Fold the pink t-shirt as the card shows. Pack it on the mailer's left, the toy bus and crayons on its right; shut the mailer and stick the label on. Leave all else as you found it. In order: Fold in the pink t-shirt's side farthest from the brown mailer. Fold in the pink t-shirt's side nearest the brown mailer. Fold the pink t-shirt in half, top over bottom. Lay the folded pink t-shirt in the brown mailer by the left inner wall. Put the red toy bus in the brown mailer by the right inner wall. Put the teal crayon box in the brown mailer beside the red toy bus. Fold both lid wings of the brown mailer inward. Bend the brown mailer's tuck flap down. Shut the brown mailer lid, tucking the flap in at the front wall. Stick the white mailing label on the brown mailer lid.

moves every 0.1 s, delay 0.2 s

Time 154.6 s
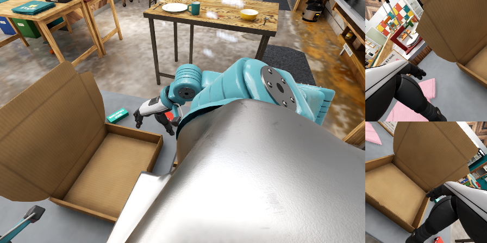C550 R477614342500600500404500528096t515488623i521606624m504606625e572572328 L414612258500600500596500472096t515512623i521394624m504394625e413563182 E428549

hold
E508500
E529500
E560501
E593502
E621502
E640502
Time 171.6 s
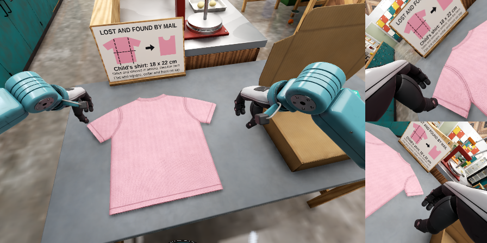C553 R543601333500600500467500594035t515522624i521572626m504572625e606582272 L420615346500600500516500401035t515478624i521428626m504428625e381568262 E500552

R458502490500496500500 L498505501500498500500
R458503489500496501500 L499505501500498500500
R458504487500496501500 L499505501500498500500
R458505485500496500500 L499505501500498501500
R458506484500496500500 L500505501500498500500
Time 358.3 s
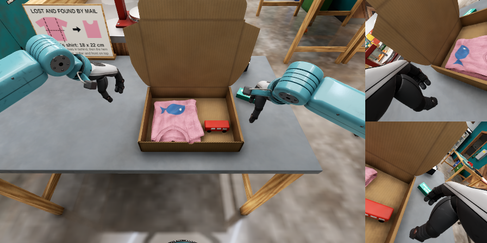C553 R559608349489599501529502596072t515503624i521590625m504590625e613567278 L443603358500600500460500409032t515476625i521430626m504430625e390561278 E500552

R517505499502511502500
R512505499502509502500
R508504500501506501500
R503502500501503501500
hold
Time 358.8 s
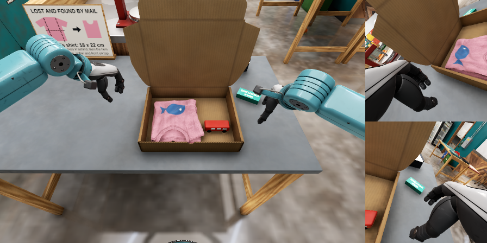C553 R567610348485599508547500588072t515503624i521590625m504590625e617567273 L443603358500600500460500409032t515476625i521430626m504430625e390561278 E500552

R500500500500500500500
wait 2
L500500498 B501500500
L499500496 B503499500
L499500495 B505499500
L499500494 B507499500
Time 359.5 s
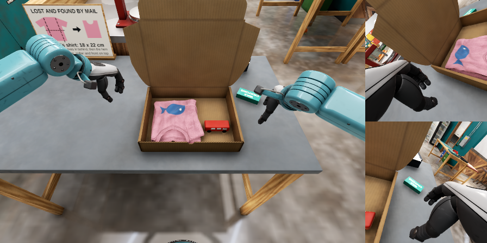C553 R568611349485598508548500588072t515503624i521590625m504590625e617568273 L443603358500600500460500409032t515476625i521430626m504430625e390561278 E500552

L498500491 B509499500
L497501489 B511498500
L498501488 B512498500
L498500487 B513497500
L498500485 B514497500
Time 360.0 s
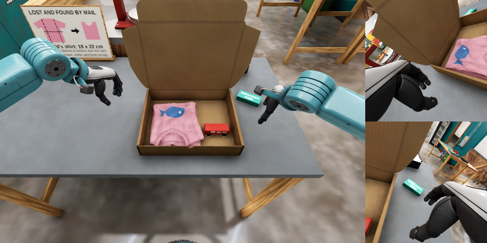C553 R568611349485598508548500588072t515503624i521590625m504590625e617568273 L442603354500600500460500409032t515476625i521430626m504430625e387561275 E500552

L497500484 B515497500
L497500484 B516498500
L497500485 B516498500
L497501485 B515497500
L498500484 B514497501
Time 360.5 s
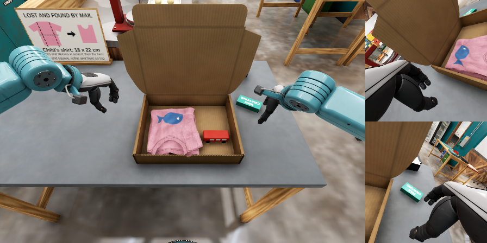C553 R568611349484598508548500588072t515503624i521590625m504590625e617568273 L441603346500600500460500408032t515476625i521430626m504430625e383560270 E500552

L498499485 B514497501
L497500486 B513498500
L498501488 B512498500
L498500489 B511498500
L499499491 B509498500
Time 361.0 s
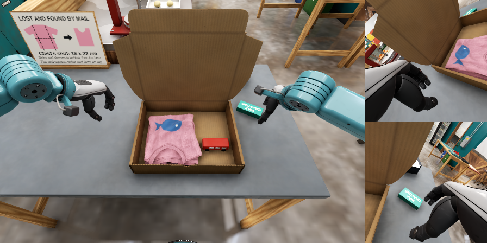C553 R568611348484598508548500588072t515503624i521590625m504590625e617568272 L440603338500600500460500408032t515476625i521430626m504430625e379559264 E500552

L499500493 B507499500
L499500494 B505499500
L499500496 B503499500
hold
hold
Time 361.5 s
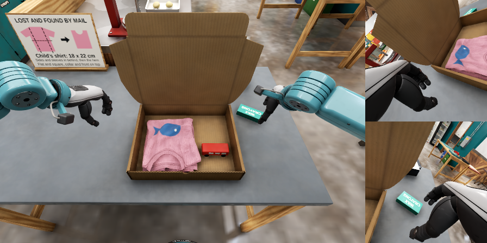C553 R568611348485598508548500588072t515503624i521590625m504590625e617568272 L439603333500600500460500408032t515476625i521430626m504430625e377558261 E500552

hold
hold
hold
R500501506
R501503512
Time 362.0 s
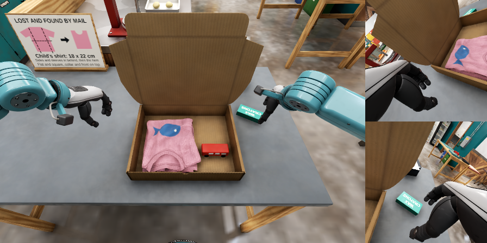C553 R568611348485598508548500588072t515503624i521590625m504590625e617568273 L439603333500600500460500408032t515476625i521430626m504430625e377558261 E500552

R501505517
R501507519
R501509520
R501510519
R501512517
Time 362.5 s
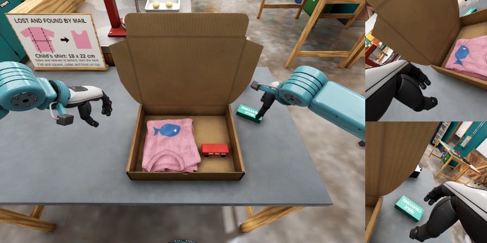C553 R568613356484598508548501588072t515503624i521590625m504590625e614569276 L439603333500600500460500408032t515476625i521430626m504430625e377558261 E500552

R500514515
R500516514
R499518512
R498520509
R498520506
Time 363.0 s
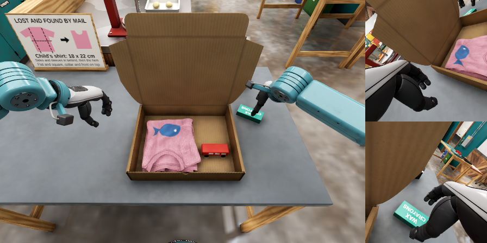C553 R568620365484598508548501588072t515503624i521590625m504590625e608572280 L439603333500600500460500409032t515476625i521430626m504430625e377558261 E500552

R497520504
R498520503
R497518502e494504502
R498514501
R499507500
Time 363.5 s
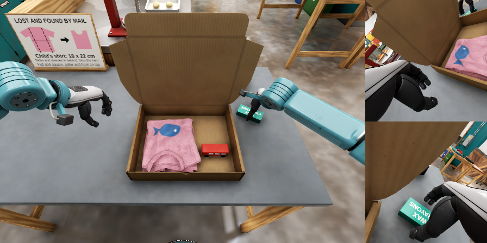C553 R566631367484598508548501588072t515503624i521590625m504590625e603576281 L439603333500600500460500409032t515476625i521430626m504430625e377558261 E500552

hold
hold
Rt500503500i500497500m500497500
Rt500505500i500495500m500495500
Rt500505500i500495500
Rt500505500i500495500m500495500
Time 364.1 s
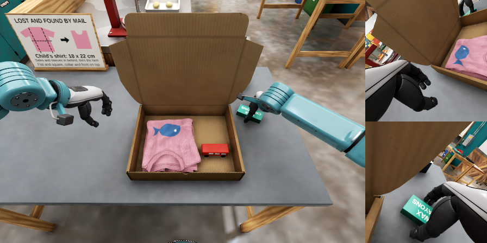C553 R566634367485598508548500588069t515504624i521588625m504589625e602577281 L439603333500600500460500409032t515476625i521430626m504430625e377558261 E500552

Rt500504500i500495500m500495500
Rt500504500i500495500m500495500
Rt500504500i500495500m500495500
Rt500504500i500495500m500495500
Rt500504500i500495500m500495500
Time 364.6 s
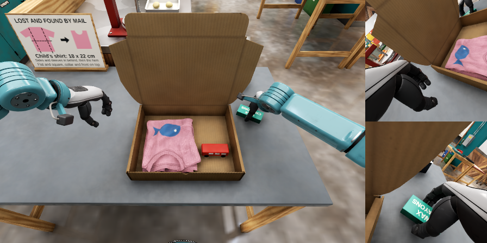C553 R566634367484598508548500588054t515511624i521580625m504581625e602576281 L439603333500600500460500409032t515476625i521430626m504430625e377558261 E500552

Rt500504500i500495500m500495500
Rt500504500i500495500m500495500
Rt500504500i500495500m500495500
Rt500499500i499500500m500495500
Rt500504499i500498499m500499499
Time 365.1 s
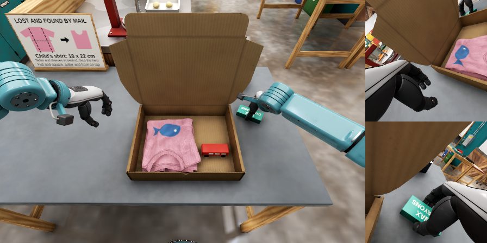C553 R566634367485598508548500588043t515516624i521573626m504574625e602576281 L439603333500600500460500409032t515476625i521430626m504430625e377558261 E500552

Rt501510499i500495499m500499499
Rt501517497i500491498m500498498
Rm500496499
Ri499490498m500494499
Rt501514498
hold
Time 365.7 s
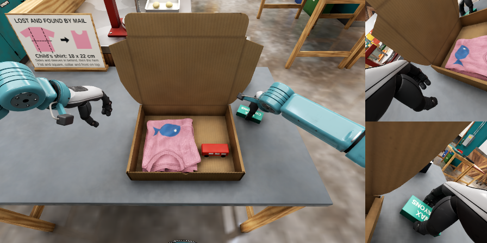C553 R566634367485598508548500588040t515518624i521573625m504574625e602577281 L439603333500600500460500409032t515476625i521430626m504430625e377558261 E500552

hold
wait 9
R500498500
R500495499
R501493499
R501494499
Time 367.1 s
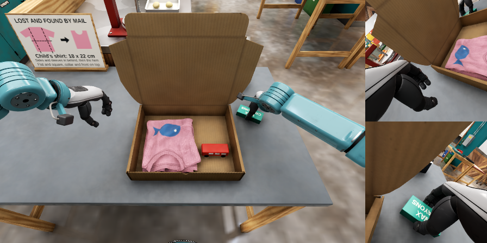C553 R566633367485598508548500588040t515517624i521572625m504573625e602576281 L439603333500600500460500409032t515476625i521430626m504430625e377558261 E500552

R501494499
R501494499
R501494499
R500494499
R500496499
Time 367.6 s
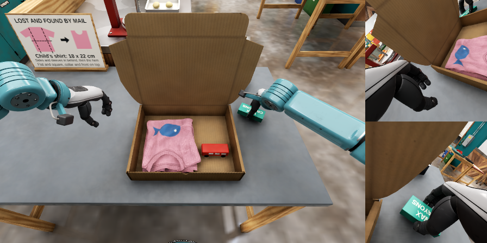C553 R567630367484598508548500588040t515517624i521572625m504573625e604575281 L439603333500600500460500409032t515476625i521430626m504430625e377558261 E500552

hold
hold
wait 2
R500497498
R501494495500499500500
R502492492
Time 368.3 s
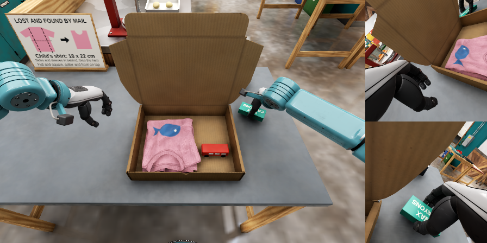C553 R567629366485598508548500588040t515517624i521572625m504573625e604575281 L439603333500600500460500409032t515476625i521430626m504430625e377558261 E500552

R501490490500498500500
R500488489500497500500
R501487488500497500500
R501486487500497500500
R500486486500497500500
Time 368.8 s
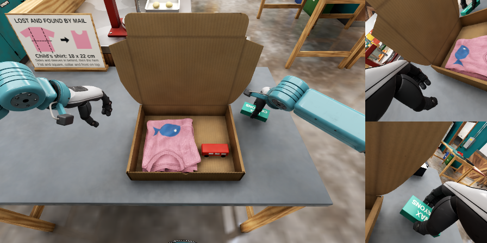C553 R567624362484598508545500589040t515517624i521572625m504573625e609573278 L439603333500600500460500409032t515476625i521430626m504430625e377558261 E500552

R497487485499496500500
R495488485499495500500
R491488484500494500500
R488489484500494500500
R485490485500494500500e504494499
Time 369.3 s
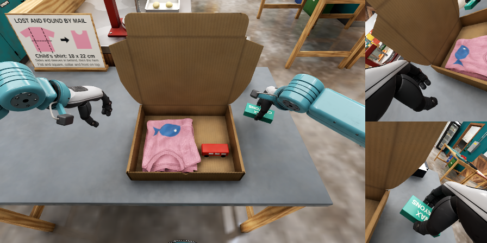C553 R566617354484598507538500592040t515517624i521572625m504573625e614570274 L439603333500600500460500409032t515476625i521430626m504430625e377558261 E500552

R483491488500494500500t500515497
R483494492500494500500
R484497495499494500500
R483499497499493500500
R481499498499493501500
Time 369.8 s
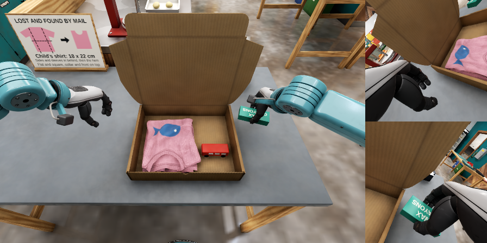C553 R558613347484599505528500596040t514517624i521572625m504573625e616569274 L439603333500600500460500408032t515476625i521430626m504430625e377558261 E500552

R479499499500493501500
R478500500500493500500
R478500500500494500500
R478499500500494500500
R478499500500493500500
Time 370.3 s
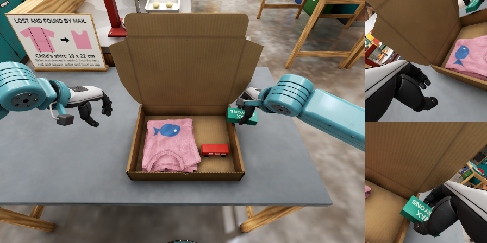C553 R547612346483599502515501599040t514517624i521572625m504573625e612570277 L439603333500600500460500408032t515476625i521430626m504430625e377558261 E500552

R478500500500493500500
R479501501500494500500
R480501501500495500500
R479504502500496500500e488502510
R479508503500496500500e487503509
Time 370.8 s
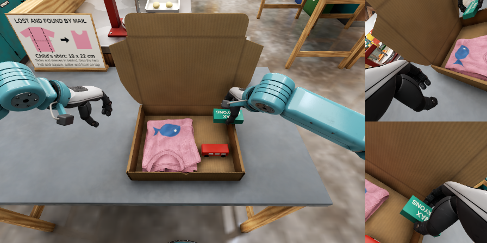C553 R536613346483599500504501600040t514517624i521572625m504573625e606572281 L439603333500600500460500409032t515476625i521430626m504430625e377558261 E500552

R483512504501497500500e488505505
R487513503501497501500
R493516501
R497517500
R498518500
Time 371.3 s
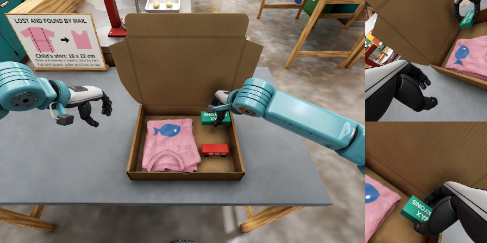C553 R527618347482598499498500600040t514517624i521572625m504573625e599575285 L439603333500600500460500408032t515476625i521430626m504430625e377558261 E500552

R499518501
R499517500
R500515500
R500513500
R500510500
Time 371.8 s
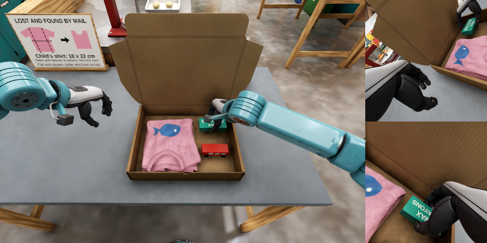C553 R526627348482598499498500600040t514517624i521572625m504573625e597579283 L439603333500600500460500409032t515476625i521430626m504430625e377558261 E500552

R500506500
hold
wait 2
R500500500
R500502500
R500503500
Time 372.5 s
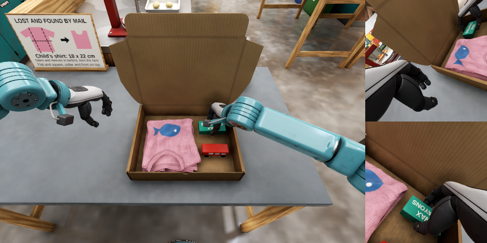C553 R526631348482598500498500600040t514517624i521572625m504573625e596580282 L439603333500600500460500409032t515476625i521430626m504430625e377558261 E500552

R500503500
R500503500
R500504500
R500504500
R500503500
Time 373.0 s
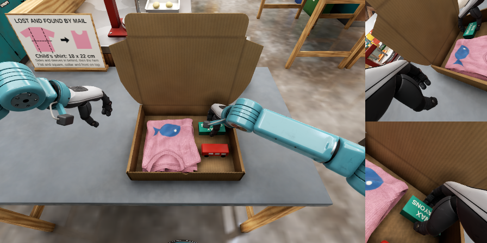C553 R526633348482598499498500600040t514517624i521572625m504573625e596581282 L439603333500600500460500409032t515476625i521430626m504430625e377558261 E500552

R500503500
R500504500
R500500500
hold
R500500500
